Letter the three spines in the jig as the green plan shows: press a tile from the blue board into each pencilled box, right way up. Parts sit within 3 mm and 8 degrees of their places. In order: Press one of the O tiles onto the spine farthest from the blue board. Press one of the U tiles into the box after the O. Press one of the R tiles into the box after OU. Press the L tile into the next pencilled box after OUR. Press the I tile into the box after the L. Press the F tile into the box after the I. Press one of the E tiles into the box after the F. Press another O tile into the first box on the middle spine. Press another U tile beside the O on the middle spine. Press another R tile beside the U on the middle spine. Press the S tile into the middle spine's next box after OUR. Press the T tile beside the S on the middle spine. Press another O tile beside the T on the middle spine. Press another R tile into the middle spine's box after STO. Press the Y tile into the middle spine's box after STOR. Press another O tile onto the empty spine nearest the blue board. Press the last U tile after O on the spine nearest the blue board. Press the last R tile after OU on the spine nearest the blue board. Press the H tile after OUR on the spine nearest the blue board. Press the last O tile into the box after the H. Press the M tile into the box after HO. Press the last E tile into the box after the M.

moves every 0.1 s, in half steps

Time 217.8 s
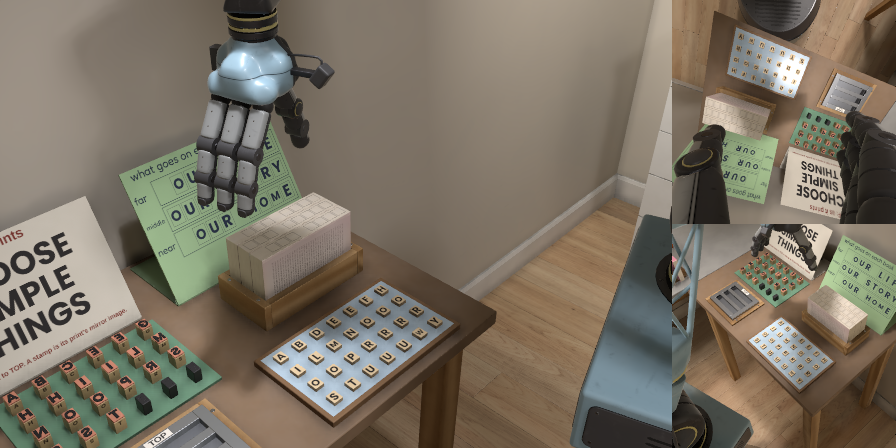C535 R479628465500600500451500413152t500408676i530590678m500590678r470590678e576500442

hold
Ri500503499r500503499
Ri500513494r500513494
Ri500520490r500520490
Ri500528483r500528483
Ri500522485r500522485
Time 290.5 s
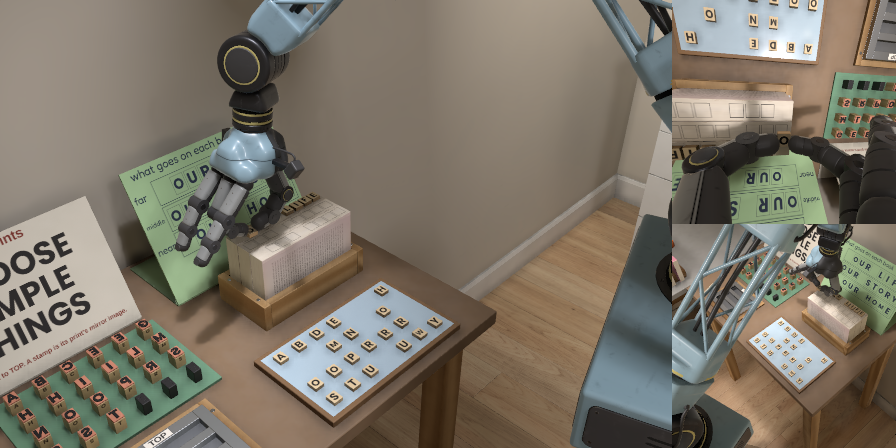C535 R468674493490599490429486431010t500482658i530614666m500515660r470605671e556527478

hold
hold
hold
R500512502
R500524502
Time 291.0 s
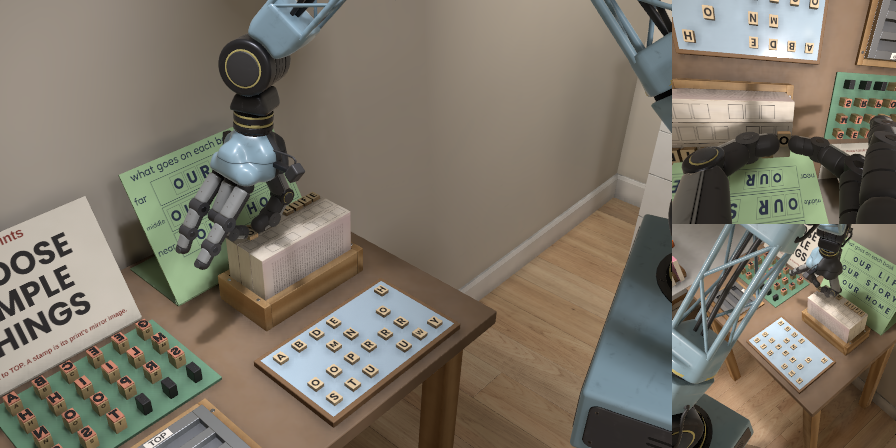C535 R468676493490599491429486431010t500482658i530614666m500515660r470605671e556527478

R500524502
R500516502
R500512500
R500510500
hold
Rt500501500
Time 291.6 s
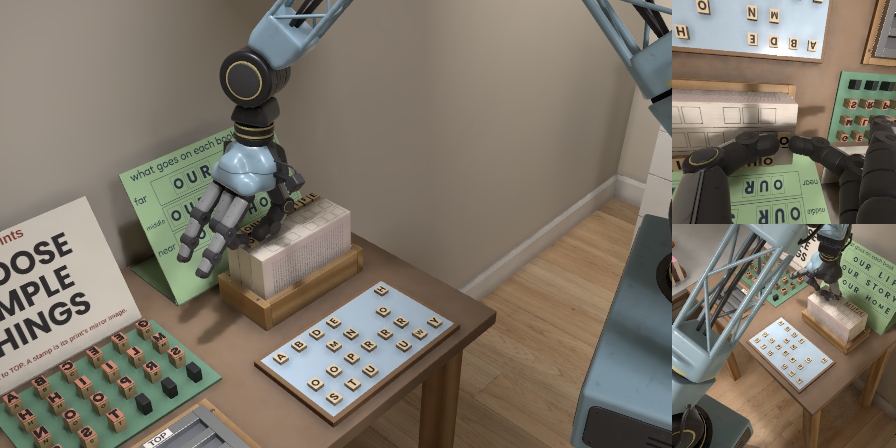C535 R468680493490599491429486431010t500482658i530614666m500515660r470605671e554530480

Rm500499500
Rt500499500m500501500
hold
Rt500498500m500501500
Rt500498500m500502500
Rt500497500m500502500
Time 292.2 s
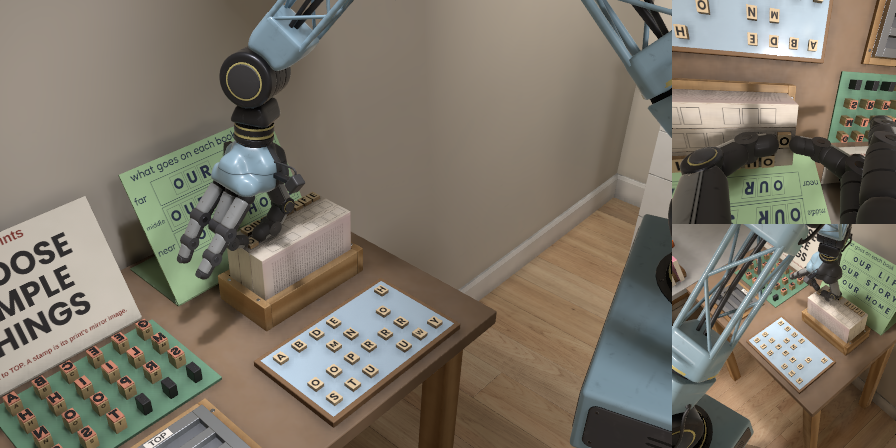C535 R468680493490599491429486431013t500481657i530614666m500517660r470605671e554530480

hold
hold
R500492500t500498501
R502486502
R509490508i500504497r500507496
R516500513t500500501i500507494r500512492
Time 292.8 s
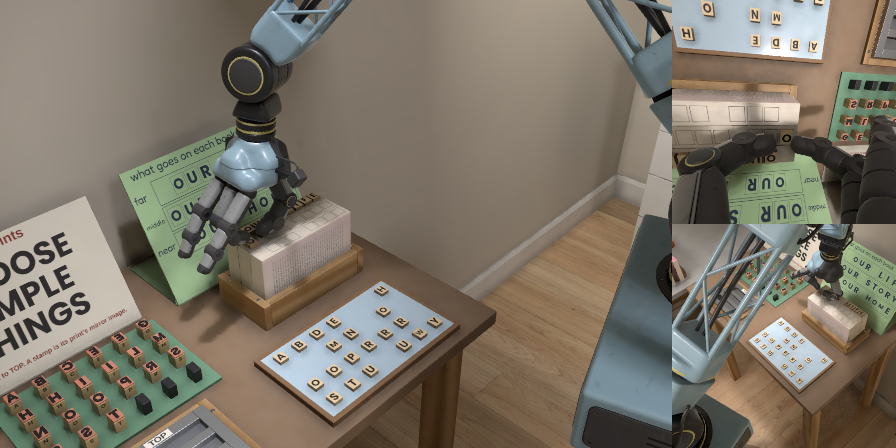C535 R469678494490599491429486431016t500479658i530616664m500518660r470609669e555529479

R512510511i500507494r500514490
R504514503t500501500i500505496r500512491
R500510500i500505496r500508494
R500506500i500505496m500501502
Ri500503497r500501499
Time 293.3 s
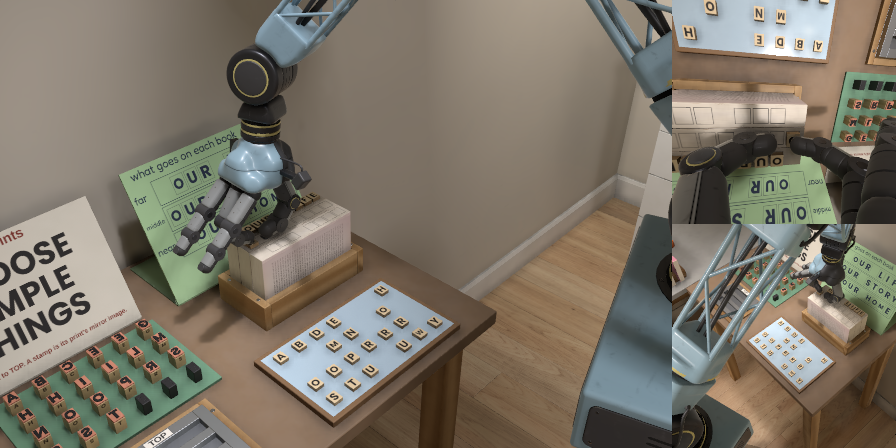C535 R470680495490599491429486431015t500479658i530622659m500517658r470624658e556530481

R500506500m500502503
R500504500
R502492500
R502478498t500499500m500503504
R513468484m500502501
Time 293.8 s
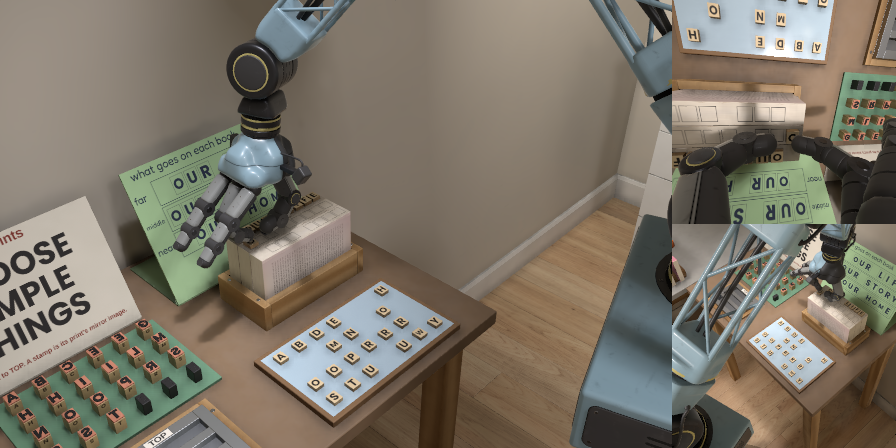C535 R471677495490599491429486431017t500479658i530624658m500520662r470623658e557528480

R531466468500500498500m500500499r500501499
R550482447502500498500
R565500432i500501499
R570512427500500498500
R570520429501500496500
